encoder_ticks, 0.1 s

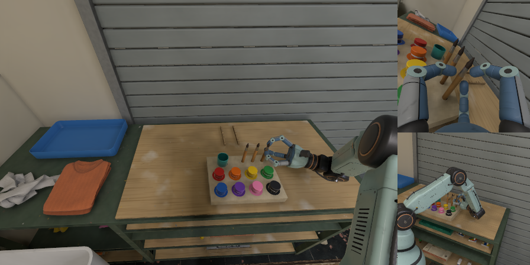R joints 36 45 98 84 101 -65, 487 -85 120, 43 90 1, 90 -43 3, 27, tips 0 -23 133, 18 10 132, -17 11 132. Torso joints 167. Base. Camera 62 206 622, 73 -3 -69, -5 -100 0
2458,2556,3166,3008,3196,1311,27,0,-23,133,18,10,132,-17,11,132,167,0,0,2048

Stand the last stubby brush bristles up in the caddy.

2459,2556,3164,3007,3197,1311,29,0,-22,133,19,11,133,-19,11,133,167,0,0,2048
